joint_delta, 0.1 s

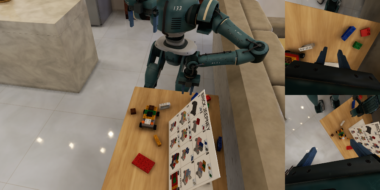R joints 136 6 -105 72 -44 97 -117, 417 15 505, 0 0 -100, 0 100 0, 110. L joints 66 65 -90 129 68 -80 83, 321 237 112, 0 -1 -100, -28 96 -1, 34. Torso joints 386. Base. Camera 1168 451 929, -61 -37 -70, -49 87 -3

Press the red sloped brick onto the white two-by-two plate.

L500556495539500510394512 B500500500
